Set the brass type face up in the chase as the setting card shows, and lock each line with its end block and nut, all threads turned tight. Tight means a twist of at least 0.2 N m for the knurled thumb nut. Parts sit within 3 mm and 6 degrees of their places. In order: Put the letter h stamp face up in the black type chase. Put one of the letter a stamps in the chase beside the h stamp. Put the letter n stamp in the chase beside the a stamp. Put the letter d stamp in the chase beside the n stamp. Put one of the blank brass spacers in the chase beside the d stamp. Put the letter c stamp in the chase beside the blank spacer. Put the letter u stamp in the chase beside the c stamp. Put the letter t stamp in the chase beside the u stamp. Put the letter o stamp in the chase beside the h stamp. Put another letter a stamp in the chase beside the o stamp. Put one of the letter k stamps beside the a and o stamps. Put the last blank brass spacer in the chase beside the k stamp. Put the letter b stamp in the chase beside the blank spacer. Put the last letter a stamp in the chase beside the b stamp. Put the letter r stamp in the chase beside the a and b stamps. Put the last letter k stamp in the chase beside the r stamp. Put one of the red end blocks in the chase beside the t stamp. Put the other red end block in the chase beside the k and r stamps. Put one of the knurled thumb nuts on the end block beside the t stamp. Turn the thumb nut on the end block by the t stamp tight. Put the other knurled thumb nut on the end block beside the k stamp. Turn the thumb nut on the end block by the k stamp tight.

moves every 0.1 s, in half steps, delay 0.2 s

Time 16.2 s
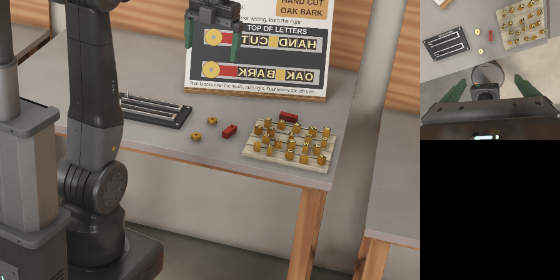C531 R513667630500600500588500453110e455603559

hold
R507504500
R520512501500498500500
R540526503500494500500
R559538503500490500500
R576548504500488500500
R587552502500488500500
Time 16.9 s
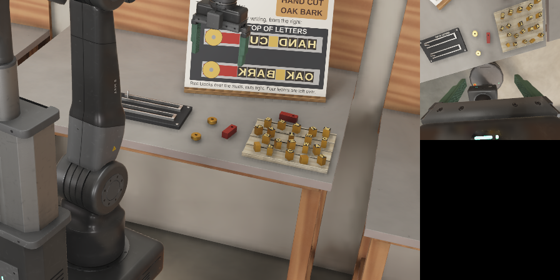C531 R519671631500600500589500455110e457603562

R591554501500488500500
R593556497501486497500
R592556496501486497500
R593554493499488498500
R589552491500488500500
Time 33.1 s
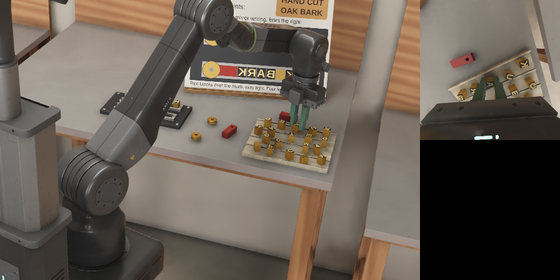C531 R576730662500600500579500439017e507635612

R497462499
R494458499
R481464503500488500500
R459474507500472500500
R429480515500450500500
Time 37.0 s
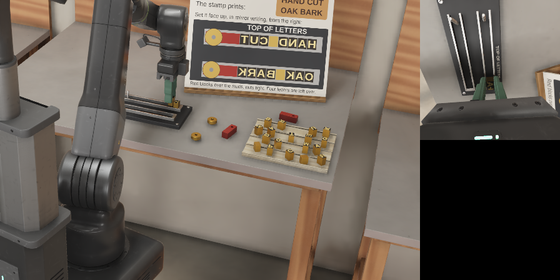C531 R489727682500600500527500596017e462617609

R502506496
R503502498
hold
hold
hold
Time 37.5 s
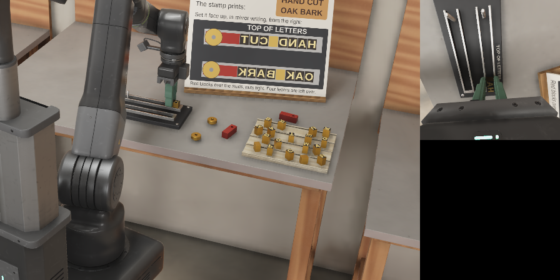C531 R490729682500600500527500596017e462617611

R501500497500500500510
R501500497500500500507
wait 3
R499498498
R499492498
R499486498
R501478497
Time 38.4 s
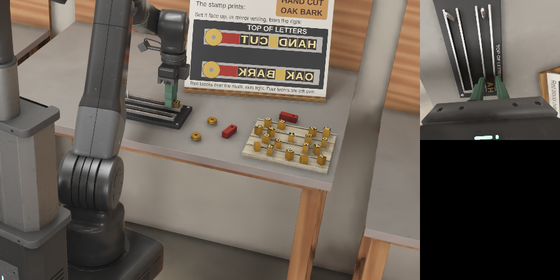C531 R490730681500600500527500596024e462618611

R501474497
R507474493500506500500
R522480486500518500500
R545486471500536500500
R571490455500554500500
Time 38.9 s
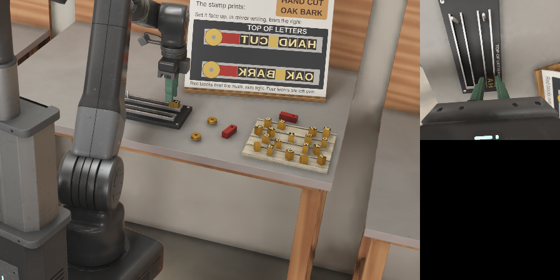C531 R490725681500600500528500596024e462616608

R592490443500564500500
R604490436500568500500
R609492433500570500500
R611494432500570500500
R611494432499570498500
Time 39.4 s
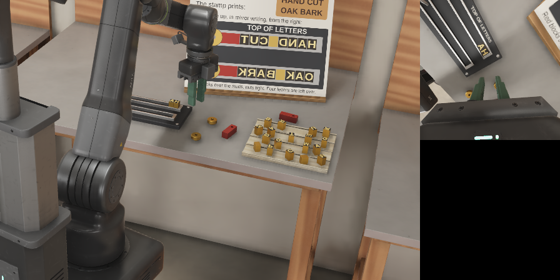C531 R510722670500600500570500572024e469614602

R611496432499570498500
R609498433499570498500
R609498433499568498500
R609500433500568500500
R610500434500568500500
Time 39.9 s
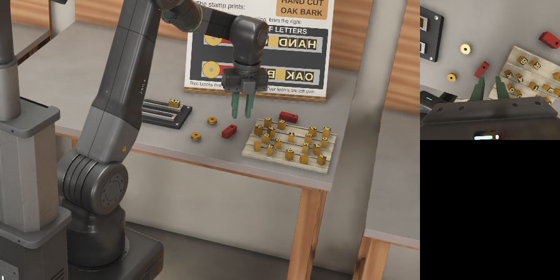C531 R540721652500600500599500514024e482615597

R609502433499570498500
R609502433499570498500
R606504435499568498500
R597506440499568498500
R579508452499560498500
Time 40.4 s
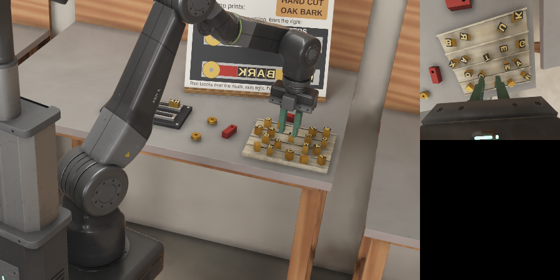C531 R570721635500600500588500452024e498620595

R554510466500544500500
R530510481502526499500
R511510491
R499508498499502498500
R497506499
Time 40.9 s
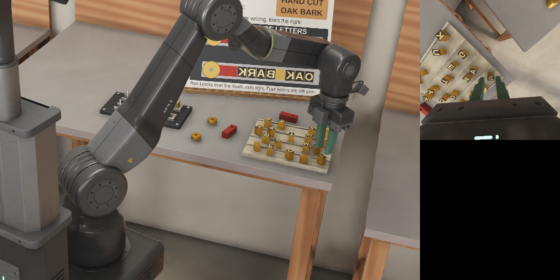C531 R589724623499600500556501417024e511626593

hold
hold
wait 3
R494498502
hold
hold
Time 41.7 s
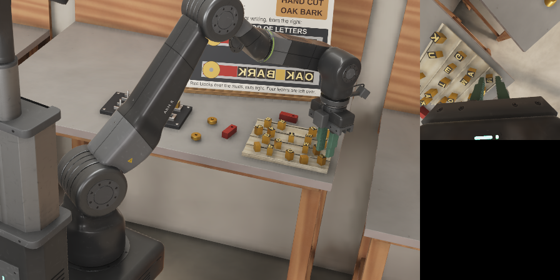C531 R589726623500600500556500417024e511627593

hold
R497506499
R497516499
R497520499
R497516499
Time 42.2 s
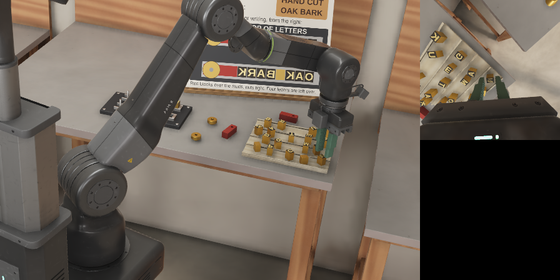C531 R589727624500600500556500417024e511627593

R497510499
R497504499500500500488
hold
hold
hold
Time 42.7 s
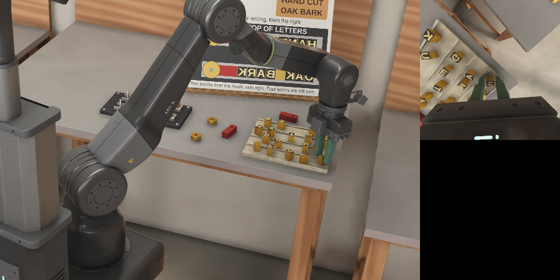C531 R588730624500600500556500417024e512628594

hold
hold
R497496499502500499493
R497486499502500499504
R497474499
R497464499
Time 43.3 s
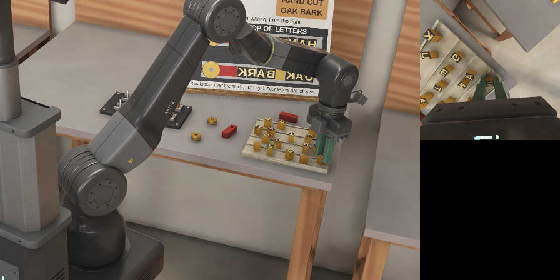C531 R588730624500600500556500417017e512628594

R496458500498498501500
R482464509500488500500
R465474520500474500500
R437482535500456500500
R413486549500440500500
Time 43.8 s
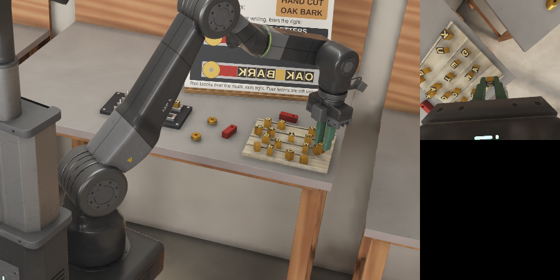C531 R586722625500600500561500420017e509625593

R393486559500432500500
R386486563500430500500
R383488565500430500500
R384490567500430500500
R383492565501432502500
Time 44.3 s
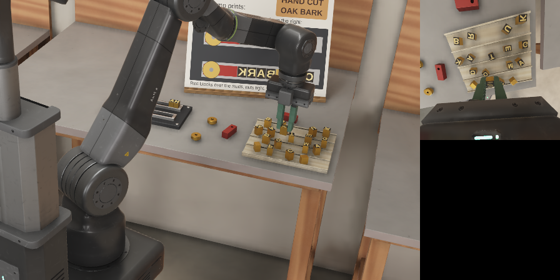C531 R561718639500600500594500466017e494618594

R383494565501432502500
R384496567501430502500
R384498567500430500500
R385500564500432500500
R385500564501432502500
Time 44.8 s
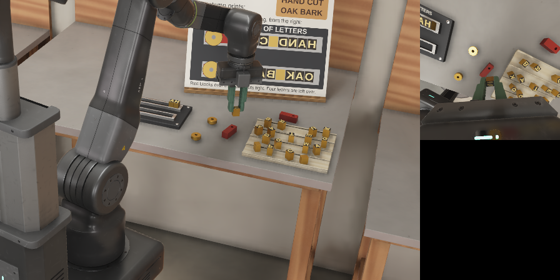C531 R530717657500600500595500530017e478613596

R386502566501432502500
R387504565501430502500
R392506562501430502500
R404506554501434502500
R428510539500448500500
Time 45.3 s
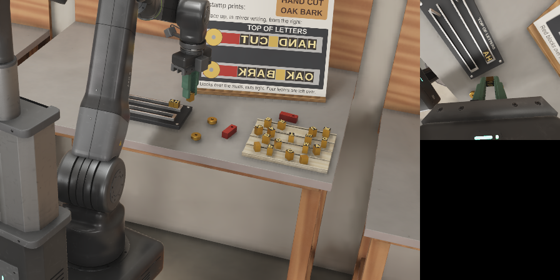C531 R500718675500600500558500581017e466613601

R454512525500466500500
R477514512501484502500
R494512502
R501510497
R501506497502500499500
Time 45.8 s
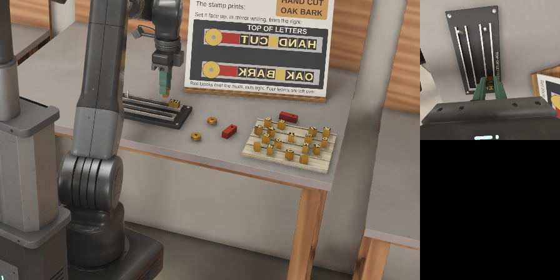C531 R485721683500600500527501596017e460615607

hold
hold
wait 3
R502498496
hold
R503498498
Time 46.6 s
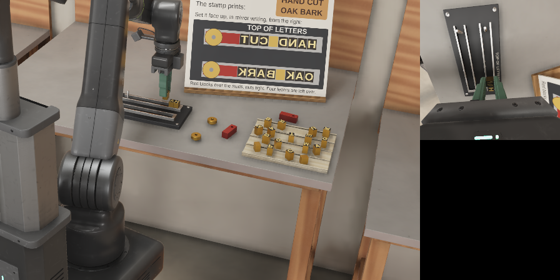C531 R485723683500600500527500596017e460616608

hold
hold
hold
R498506497
R500516496
R501520497
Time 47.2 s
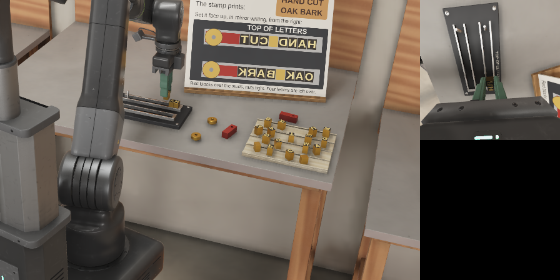C531 R486723683500600500527500596017e460616608

R501518497
R499514498
R499512498
R503510498
R505508497
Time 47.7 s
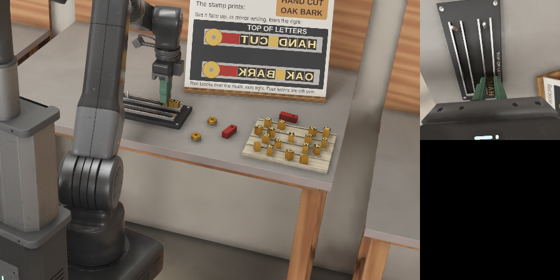C531 R486728682500600500527500596017e460617610

hold
hold
R501500497500500500510
R501500497500500500507
hold
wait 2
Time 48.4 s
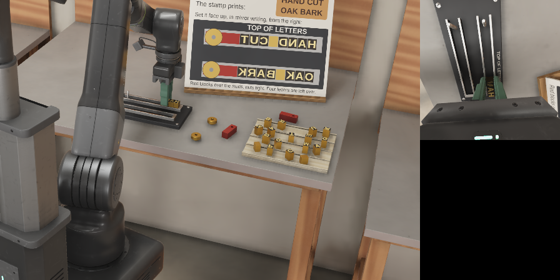C531 R486729682500600500527500596017e461617611

hold
R499496498
R499490498
R501482497
R501476497
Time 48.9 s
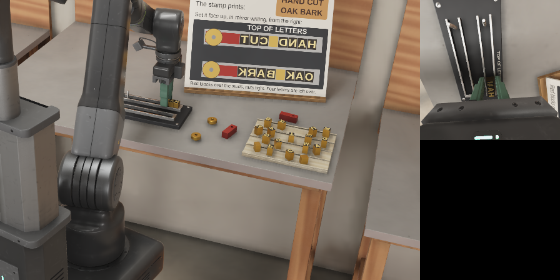C531 R486729682500600500527500596024e461618611

R502472496500502500500
R513476491500510500500
R530480483500524500500
R554486470500544500500
R575488457500560500500
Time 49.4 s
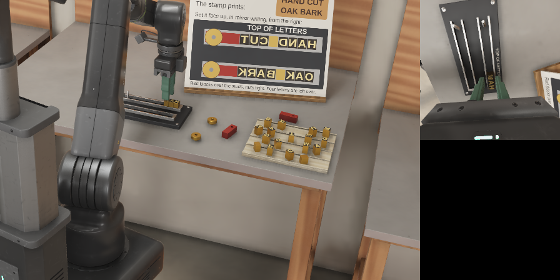C531 R489724681500600500532500595024e461616608

R590490447500566500500
R598490445500568500500
R601494443500568500500
R601496443500566500500
R599498444500566500500
